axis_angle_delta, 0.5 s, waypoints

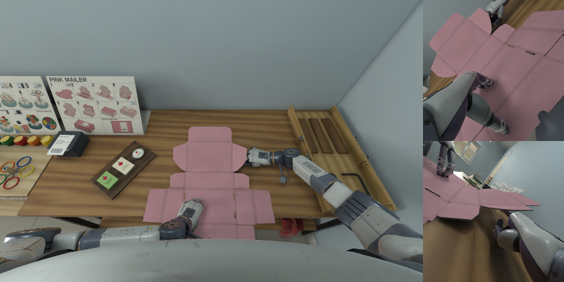R 514 -156 776, 12 50 -86, 20 84 51, 0, tips 26 83 87, 26 141 100, 6 40 64, -10 38 58, -21 38 54. L 262 58 800, -4 0 -100, -95 32 4, 96, tips 15 11 123, 21 -102 125, 4 -102 125, -12 -105 122, -28 -103 103. Base. Head 0 54. Camera 122 0 1526, 58 0 -81, 0 -100 0

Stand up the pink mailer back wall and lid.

right position: -1.3 0.5 3.9; rotation: -0.28 0.02 0.96 18.9; thumb: 0.1 0.0 0.0; index: 0.2 0.5 -0.8; middle: 0.0 0.0 0.1; ring: 0.0 0.0 0.0; little: 0.1 0.0 0.0
left position: -0.2 0.2 -0.7; rotation: 0.30 0.96 -0.02 1.7; thumb: 0.0 0.0 0.0; index: 0.0 -0.2 0.0; middle: 0.1 -0.6 0.0; ring: 0.0 0.0 0.0; little: 0.0 0.1 0.0
base: 0.0 0.0 0.0
head: -0.2 0.0
